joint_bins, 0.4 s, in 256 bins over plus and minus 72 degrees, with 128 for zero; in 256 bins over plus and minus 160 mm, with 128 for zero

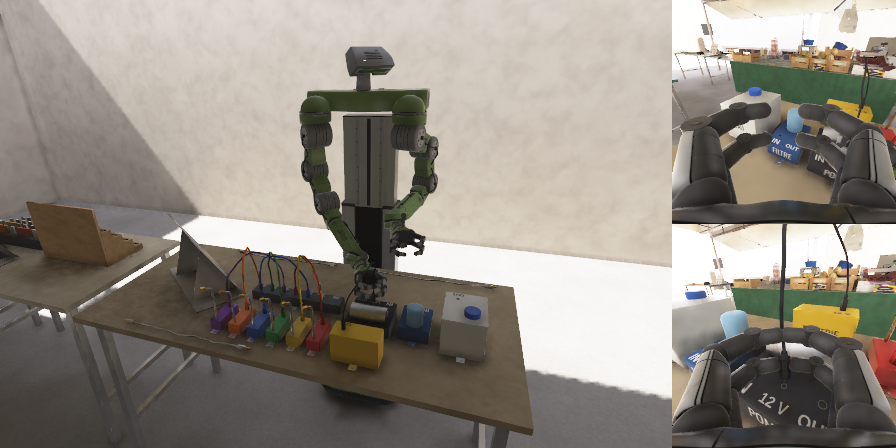R joints -45 -13 44 35 30 31 48, 546 167 109, 88 48 -3, 48 -88 -1, 0, tips 19 -7 130, 18 4 131, -18 12 130, -18 -12 130. L joints -19 -66 42 103 71 51 -1, 406 269 215, 91 41 -7, 42 -91 0, 26, tips 19 21 131, 18 -21 131, -18 -21 131, -18 21 131. Torso joints 775. Base. Camera 1649 408 827, -88 -30 -38, -31 95 -3

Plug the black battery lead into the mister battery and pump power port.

128 133 121 127 122 133 132 0 128 128 128 128 128 128 128 128 128 128 128 128 128 128 128 128 128 128 128 52 128 128 128 128 128 128 128 128 128 128 128 128 128 128 128 128
